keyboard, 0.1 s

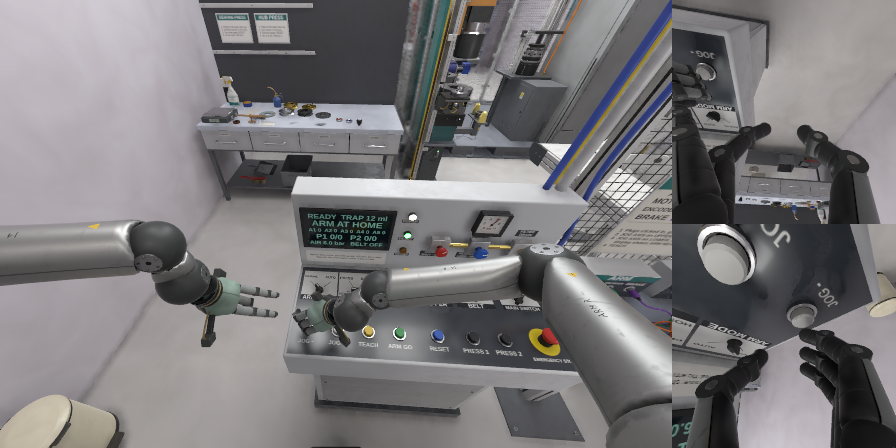R -73 659 348, -46 79 42, -68 -1 -73, 36, tips 0 -28 145, 23 26 147, 0 26 146, -23 26 147. L -252 558 312, 0 94 34, -100 0 0, 30, tips 0 25 145, 23 -101 131, 0 -23 147, -23 -99 132. Base. Head 0 42. Camera 1638, 0 67 74, 100 0 0

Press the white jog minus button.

R> f4
